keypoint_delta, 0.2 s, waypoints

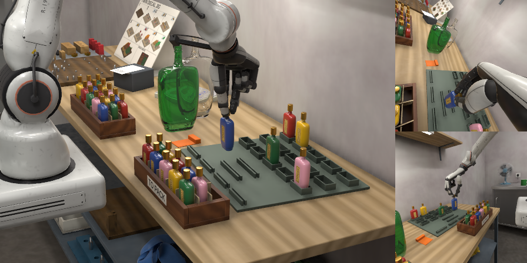R 78 539 1622, 3 100 2, 33 -3 94, 5, tips 21 52 176, 34 79 178, 8 79 177, -15 61 80, -31 59 72. Base. Camera 742, 0 35 94, 100 0 0

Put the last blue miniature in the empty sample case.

R400494509500499504496500494t501510497i499495498m500495497r500501500l501500500 B500500500
